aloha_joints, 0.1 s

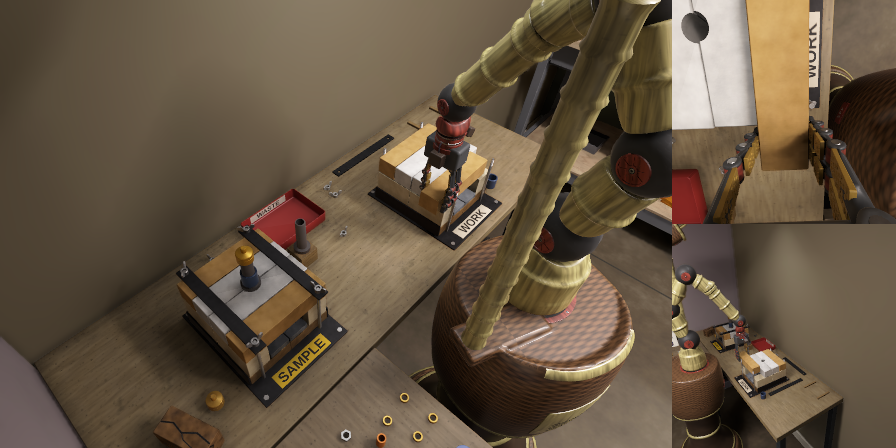R joints -7 -18 41 123 0 34 -106, 353 44 152, -1 0 -100, -92 -40 1, 56. Torso joints 276. Base. Camera -327 612 981, 62 -26 -74, -39 -92 0
[-0.130, -0.311, 0.718, 2.139, 0.005, 0.600, -1.854, 0.43, 0.276, 0.000, 0.000, 0.000]

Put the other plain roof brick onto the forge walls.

[-0.137, -0.295, 0.742, 2.137, -0.014, 0.554, -1.830, 0.34, 0.276, 0.000, 0.000, 0.000]
